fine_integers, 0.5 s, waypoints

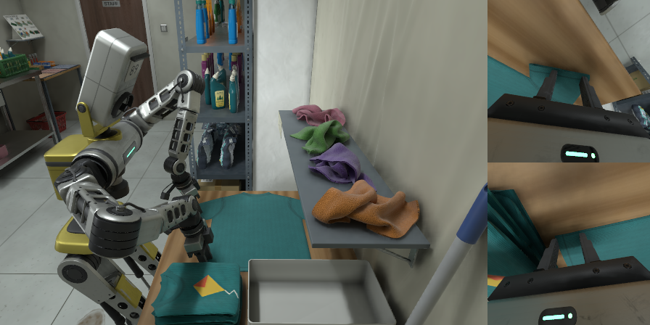R 367 -196 846, 26 0 -97, 1 100 0, 40. L 291 91 847, 27 16 -95, -51 86 0, 44. Base. Camera 497 -945 1559, -2 89 -45, 100 2 -1
36719,-19606,84620,141,28818,22,4006,29088,9086,84666,-7578,27338,1157,4402,0,0,0

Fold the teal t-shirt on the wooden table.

36709,-19574,84288,129,28814,28,4202,29090,9087,84266,-7575,27352,1144,4400,-10,0,-3
